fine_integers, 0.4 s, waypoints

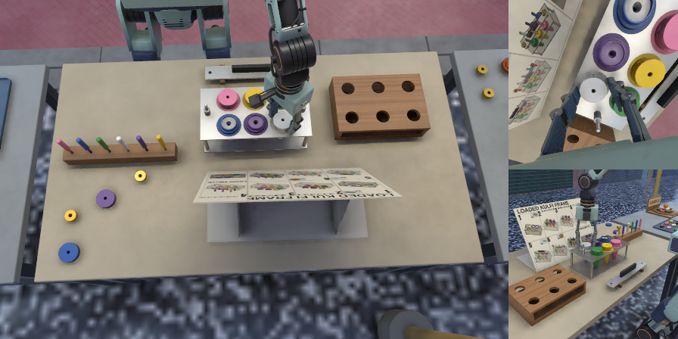R 432 307 120, 0 0 -100, -76 -66 0, 58. Base. Camera 866 207 1022, -32 2 -95, 5 100 1
43160,30660,12032,-28560,13039,44,5750,0,0,0

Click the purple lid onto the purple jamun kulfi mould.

43194,30596,12131,-28608,12940,46,6142,-4,11,1
